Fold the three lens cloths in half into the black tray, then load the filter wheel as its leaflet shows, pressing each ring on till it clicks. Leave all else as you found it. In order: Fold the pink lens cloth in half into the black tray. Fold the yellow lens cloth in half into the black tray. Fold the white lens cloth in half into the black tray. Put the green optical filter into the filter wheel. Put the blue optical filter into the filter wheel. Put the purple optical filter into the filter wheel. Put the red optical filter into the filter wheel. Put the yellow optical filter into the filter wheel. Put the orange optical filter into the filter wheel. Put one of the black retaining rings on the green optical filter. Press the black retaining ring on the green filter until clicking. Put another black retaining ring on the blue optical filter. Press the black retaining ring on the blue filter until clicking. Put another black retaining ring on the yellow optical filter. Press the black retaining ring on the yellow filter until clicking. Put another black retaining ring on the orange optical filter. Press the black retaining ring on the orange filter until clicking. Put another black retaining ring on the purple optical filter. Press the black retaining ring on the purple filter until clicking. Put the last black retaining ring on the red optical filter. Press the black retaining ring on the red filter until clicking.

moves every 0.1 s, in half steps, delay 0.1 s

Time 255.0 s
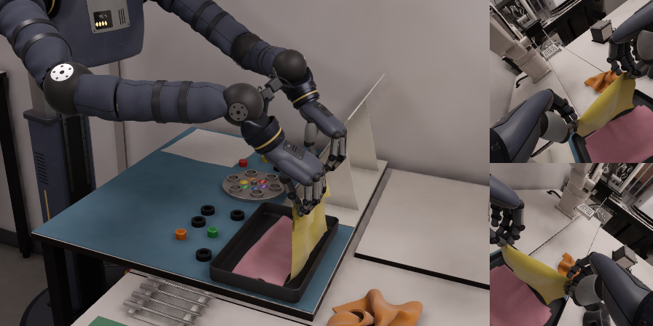C524 R530626474504599513596500474001t517540623i521565625m504547626r488551622l472553609e426577487 L544625513493599488414500552000t516459622i520444624m504445624r487447622l472446609e506587609

R492502503 L497502503
R489502504 L496500502
R483502507 L495500503
R481500510 L495502503
R478498510 L495502503
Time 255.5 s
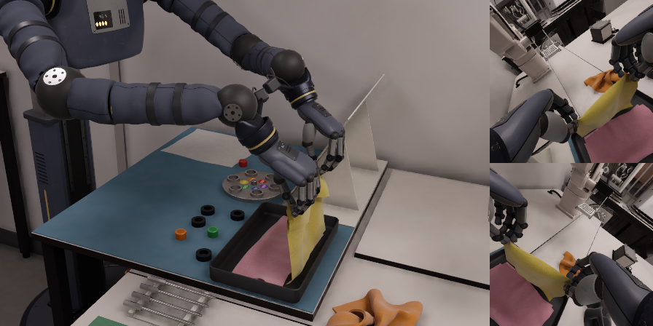C524 R527626475504599513596500474001t517540623i521565625m504547626r488551622l472553609e422579485 L543626513493599488414500552000t516459622i520444624m504445624r487447622l472446609e506588610

R476500509e475500483 L495500503
R478502510502500501500 L492502503
R482500508 L492504503
R486504507 L490506505
R492508503 L488510505
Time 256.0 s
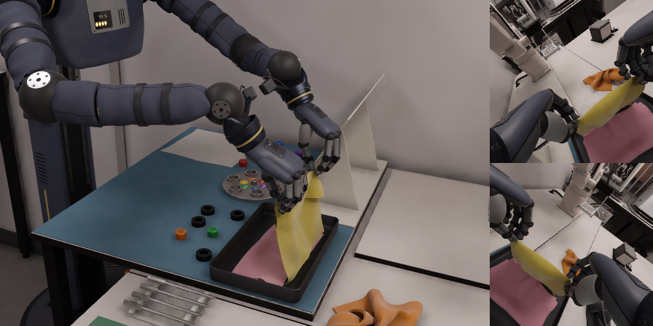C524 R521626477504599514596500474001t517540623i521565625m504547626r488551622l472553609e416580482 L540627514493599488414500552000t516459622i520444624m504445624r487447622l472446609e506589611

R495512503 L483516507
R493514505 L482520508
R492516503 L482522508
R492516503 L482520508
R492516503 L483520507
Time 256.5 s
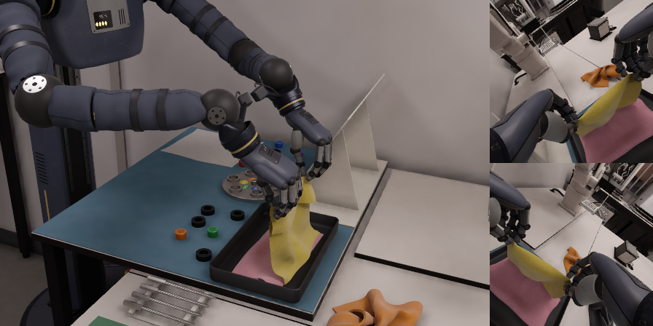C524 R520630478503599514596500474001t517540623i521565625m504547626r488551622l472553609e414582482 L536632516493599488414500552000t516459622i520444624m504445624r487447622l472446609e504593614

R490516505 L483518507
R488518505 L483516507
R488516505 L485516508
R489514506 L486512507e501504508
R490516505 L488512505
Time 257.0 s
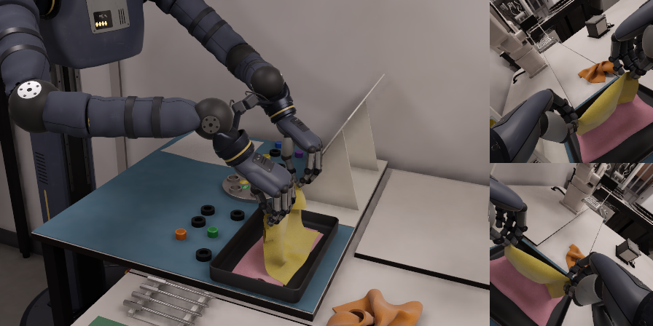C524 R517635480504599514596500474001t517540623i521565625m504547626r488551622l472553609e411584482 L532636518493599488414500552000t516459622i520444624m504445624r487447622l472446609e503596617

R489516504 L488512505
R489514504 L488512505
R490512505 L488510505
R490512505 L490510505
R492510503 L493508505
